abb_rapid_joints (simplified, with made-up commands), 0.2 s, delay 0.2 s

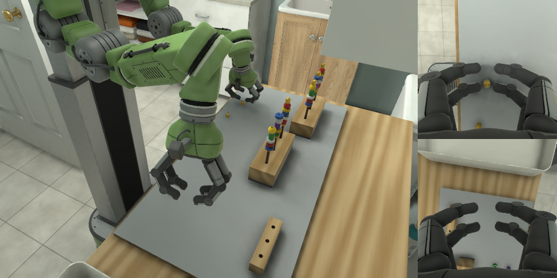R joints 14 -12 84 42 112 133 -80, 513 -386 208, 6 -33 -94, -98 -18 0, 24, tips 18 -21 130, 18 20 131, -18 20 130, -18 -20 130. L joints -11 -40 62 76 114 126 -38, 374 233 35, 0 36 -93, 100 0 0, 18, tips 18 17 130, 18 -17 130, -18 -17 131, -18 17 131. Torso joints 797. Base. Camera 713 -689 649, -36 68 -64, 88 47 0
T_ROB_R: MoveAbsJ [14.1,-12.0,84.3,42.1,112.3,133.1,-79.7], v10, fine, tool0;
T_ROB_R: g_MoveTo 24.4;
T_ROB_R: Set_thumb [18.3,-20.6,130.2];
T_ROB_R: Set_index [18.4,19.9,130.5];
T_ROB_R: Set_middle [-18.4,19.9,130.5];
T_ROB_R: Set_ring [-18.4,-20.2,130.3];
T_ROB_L: MoveAbsJ [-10.6,-39.9,62.3,75.8,114.1,126.4,-37.9], v10, fine, tool0;
T_ROB_L: g_MoveTo 18.5;
T_ROB_L: Set_thumb [18.4,17.1,130.4];
T_ROB_L: Set_index [18.4,-17.4,130.4];
T_ROB_L: Set_middle [-18.4,-17.2,130.6];
T_ROB_L: Set_ring [-18.4,17.1,130.8];
Set_torso [797.4];
Set_base [0.0,0.0,0.0];

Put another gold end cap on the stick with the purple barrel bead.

T_ROB_R: Set_thumb [18.3,-20.7,130.3];
T_ROB_R: Set_index [18.4,20.0,130.5];
T_ROB_R: Set_middle [-18.4,19.9,129.9];
T_ROB_R: Set_ring [-18.4,-20.3,129.7];
T_ROB_L: MoveAbsJ [-10.6,-38.3,59.1,75.3,116.3,123.2,-35.1], v80, fine, tool0;
T_ROB_L: g_MoveTo 18.9;
T_ROB_L: Set_thumb [18.4,17.2,130.4];
T_ROB_L: Set_index [18.4,-17.9,130.4];
T_ROB_L: Set_middle [-18.4,-17.2,130.5];
T_ROB_L: Set_ring [-18.4,17.0,130.7];
Set_base [0.0,0.1,0.0];
